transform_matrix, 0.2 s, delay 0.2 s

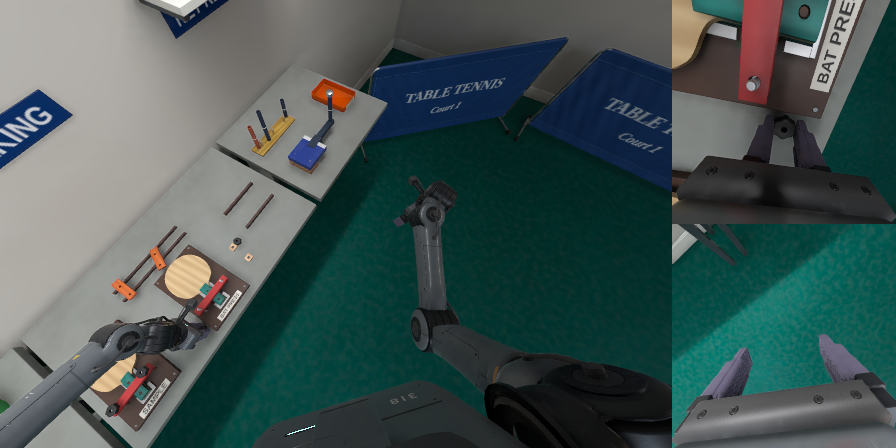R 473 -355 95, 17 9 -98, 37 -93 -2, 94. L 266 448 20, 0 0 -100, -69 -73 0, 30. Base. Camera 214 -14 864, 35 -9 -93, -24 -97 0
right matrix: 0.916 0.366 0.166 0.473 0.356 -0.930 0.090 -0.355 0.187 -0.024 -0.982 0.095; gripper: 0.094
left matrix: 0.726 -0.688 -0.002 0.266 -0.688 -0.726 -0.005 0.448 0.002 0.005 -1.000 0.020; gripper: 0.030
base: 0.000 0.000 0.000

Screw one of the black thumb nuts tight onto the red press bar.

left matrix: 0.726 -0.688 -0.002 0.265 -0.688 -0.726 -0.005 0.448 0.002 0.005 -1.000 0.030; gripper: 0.000
